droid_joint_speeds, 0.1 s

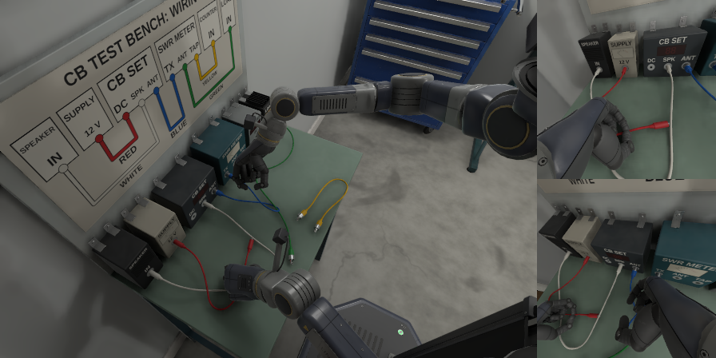R joints 44 61 -84 76 83 -63 41, 521 -98 950, -42 58 -70, 88 7 -47, 12, tips 18 28 106, 17 66 108, 7 44 74, -10 40 66, -21 39 60. L joints -7 -6 -16 100 -17 -52 63, 457 63 858, 20 -41 -89, -89 -45 0, 0, tips 18 -40 106, 19 -51 108, 6 -45 62, -10 -43 56, -22 -42 51. Torso joints 669. Base. Camera 270 278 1602, 29 -53 -80, -88 -47 -1

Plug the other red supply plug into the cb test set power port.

[0.00, 0.00, 0.00, 0.00, 0.00, 0.00, 0.00, 0.87, 0.000, 0.000, 0.000, 0.000, 0.000, 0.000, 0.000, 0.000, 0.000, 0.000, 0.000, 0.000, 0.000, 0.000, 0.000, 0.03, -0.04, -0.04, 0.04, -0.36, -0.15, 0.53, 1.00, -0.010, 0.040, 0.035, -0.010, -0.030, 0.035, 0.000, -0.005, -0.014, 0.004, -0.010, -0.014, -0.004, -0.010, -0.010, 0.000, 0.000, 0.000, 0.00]
